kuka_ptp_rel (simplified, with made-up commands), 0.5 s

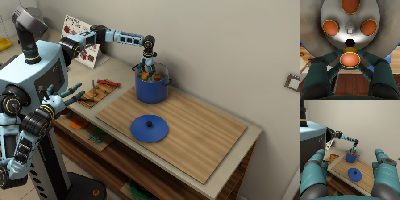R joints 24 38 15 135 129 -80 52, 296 -118 591, -7 99 -10, 96 10 27, 112, tips 19 -66 131, 19 66 131, -19 66 131, -19 -66 131. L joints -12 78 8 80 -94 88 -30, 367 563 210, -5 -14 -99, 95 -31 0, 31, tips 19 24 130, 19 -23 131, -19 -23 131, -19 23 131. Torso joints 901. Base. Camera 934 -869 1363, -26 70 -66, 94 35 0

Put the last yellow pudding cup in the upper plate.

R: PTP_REL {A1 -0.05, A2 -0.01, A3 0.07, A4 0.04, A5 0.03, A6 -0.02, A7 0.01}
L: PTP_REL {A1 7.20, A2 -5.64, A3 -9.87, A4 -4.85, A5 -4.78, A6 -4.64, A7 -1.61}
L: GRIP(15.8)
L: SET_thumb({thumb_x 0.1, thumb_y -2.9, thumb_z -0.1})
L: SET_index({index_x 0.0, index_y 1.8, index_z -0.4})
L: SET_middle({middle_x 0.0, middle_y 2.9, middle_z -0.5})
L: SET_ring({ring_x 0.0, ring_y -3.2, ring_z -0.8})
